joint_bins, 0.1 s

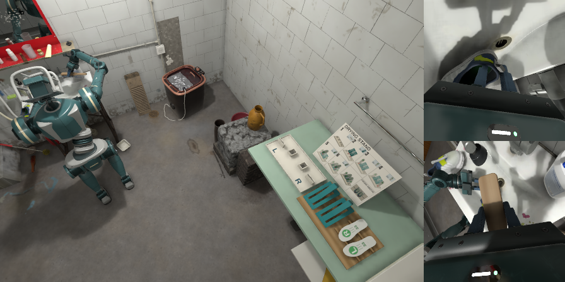R joints 93 39 -92 59 123 -72 -30, 619 -207 878, 13 58 -81, 73 -61 -32, 39. L joints 45 9 -46 60 61 -48 107, 622 -17 668, 40 -63 -67, 88 8 46, 26. Torso joints 253. Base. Camera -1416 -145 2292, 44 -34 -83, -61 -79 0

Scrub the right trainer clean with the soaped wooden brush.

128 128 128 128 128 128 128 68 128 128 128 128 128 128 128 68 128 128 128 128
